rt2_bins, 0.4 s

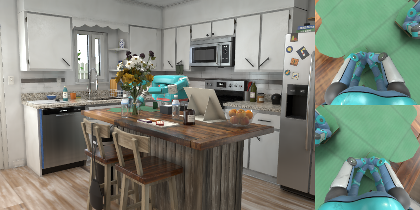R 557 -54 957, 56 19 -81, -3 -97 -25, 0, tips 0 -6 121, 4 0 121, 0 6 121, -4 0 119. L 559 61 956, 53 -26 -81, -5 -96 27, 1, tips 0 7 123, 6 0 122, 0 -7 123, -4 0 121. Base. Camera 2311 2411 1340, -65 -75 -12, -75 66 0

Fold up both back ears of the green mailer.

0 128 129 125 128 128 128 255 128 129 129 127 128 129 128 127 129 129 128 128 127 128 126 130 128 128 255 128 125 126 124 128 124 128 132 125 132 128 124 128 128 128
